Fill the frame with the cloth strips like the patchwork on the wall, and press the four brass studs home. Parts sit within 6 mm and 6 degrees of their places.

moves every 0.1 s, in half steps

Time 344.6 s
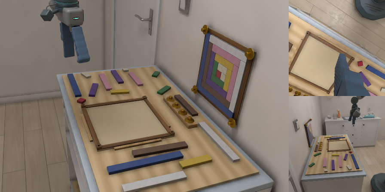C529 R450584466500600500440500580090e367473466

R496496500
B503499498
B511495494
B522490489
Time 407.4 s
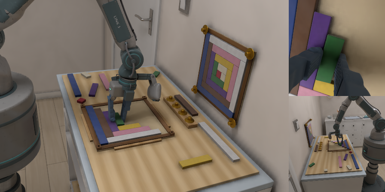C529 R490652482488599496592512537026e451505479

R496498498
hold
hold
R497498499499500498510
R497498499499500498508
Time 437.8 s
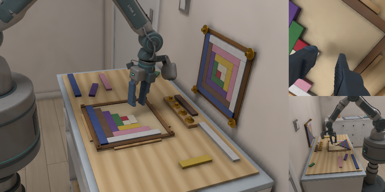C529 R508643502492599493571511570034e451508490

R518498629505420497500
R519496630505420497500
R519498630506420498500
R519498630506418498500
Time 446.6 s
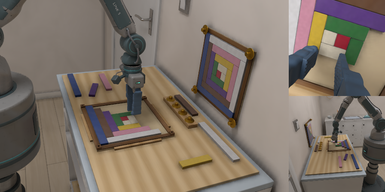C529 R503643484503600491462510592034e446501481

R593498407504500502500
R594496406506498501500
R594496406504498500500
R594498406503500501500
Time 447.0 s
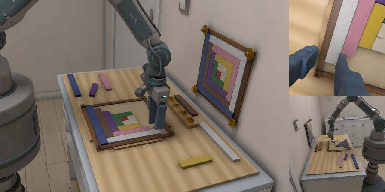C529 R523643464501600495461505592034e456510469

R596500408503500501500
R594506409504500500500
R590510411504498500500
R578516422
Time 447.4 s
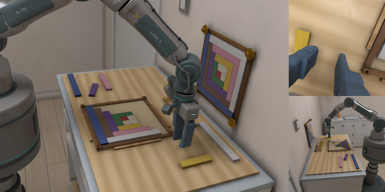C529 R541644447500600498461501592034e466525457

R564518437502500499500
R540514462
R520506483
R504500495
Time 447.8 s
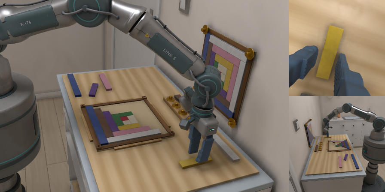C529 R553648435499600500461499592034e471538451

hold
hold
hold
R498504501
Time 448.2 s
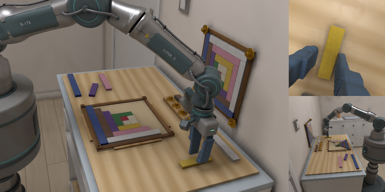C529 R553648435500600500461500592034e471538451

R498514501
R497522502500498500500
R497524502
R498520501
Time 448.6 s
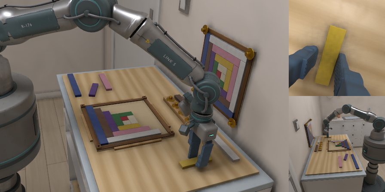C529 R553654435500600500460500592034e472541451

R498512501
R498504501
hold
hold
R497498502500500500489
